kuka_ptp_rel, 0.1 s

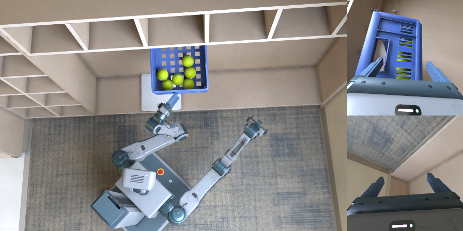R joints 74 0 68 0 -111 0, 815 -240 508, 51 0 -86, 0 100 0, 110. L joints 78 -19 125 -24 -104 72, 551 183 806, 99 8 10, 9 9 -99, 110. Torso joints 13. Camera 204 -339 2698, 13 23 -96, 69 -72 -8

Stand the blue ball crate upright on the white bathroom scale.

L: PTP_REL {A1 -0.59, A2 -0.23, A3 -0.20, A4 -0.52, A5 1.56, A6 -0.52}
